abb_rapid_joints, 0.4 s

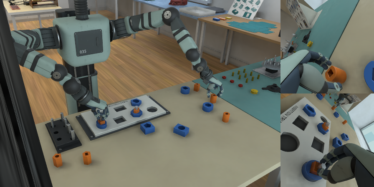R joints 111 41 51 111 22 -7 -87, 460 -87 63, -2 4 -100, 37 93 3, 7, tips 13 29 104, 20 50 105, 5 48 105, -9 34 50. L joints 119 34 7 78 43 0 22, 528 526 41, 0 1 -100, -32 -95 0, 43, tips 12 -11 105, 20 -67 106, 5 -67 105, -8 -34 55. Torso joints 716. Base. Camera 1344 -406 698, -75 44 -49, 50 87 1
T_ROB_R: MoveAbsJ [110.9,41.3,50.9,111.3,22.3,-7.5,-86.9], vmax, fine, tool0;
T_ROB_R: g_MoveTo 7.2;
T_ROB_R: Set_thumb [12.7,28.9,104.0];
T_ROB_R: Set_index [19.6,49.5,105.0];
T_ROB_R: Set_middle [5.1,47.7,105.2];
T_ROB_R: Set_ring [-8.9,33.7,50.0];
T_ROB_L: MoveAbsJ [119.1,34.0,6.9,78.3,43.3,-0.3,22.5], vmax, fine, tool0;
T_ROB_L: g_MoveTo 43.5;
T_ROB_L: Set_thumb [12.5,-11.2,104.5];
T_ROB_L: Set_index [19.8,-67.2,105.5];
T_ROB_L: Set_middle [5.3,-67.3,105.1];
T_ROB_L: Set_ring [-8.2,-34.1,55.5];
Set_torso [715.7];
Set_base [0.0,0.0,0.0];

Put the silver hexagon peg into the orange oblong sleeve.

T_ROB_R: MoveAbsJ [111.0,41.3,51.0,111.3,22.3,-7.4,-86.7], vmax, fine, tool0;
T_ROB_R: g_MoveTo 8.3;
T_ROB_R: Set_thumb [12.6,27.6,104.0];
T_ROB_R: Set_index [19.7,50.7,104.9];
T_ROB_R: Set_middle [5.1,48.7,105.1];
T_ROB_R: Set_ring [-8.9,33.6,50.1];
T_ROB_L: g_MoveTo 26.2;
T_ROB_L: Set_thumb [12.5,-21.9,104.6];
T_ROB_L: Set_index [19.8,-61.5,105.5];
T_ROB_L: Set_middle [5.3,-56.7,105.1];
T_ROB_L: Set_ring [-8.2,-34.1,55.6];
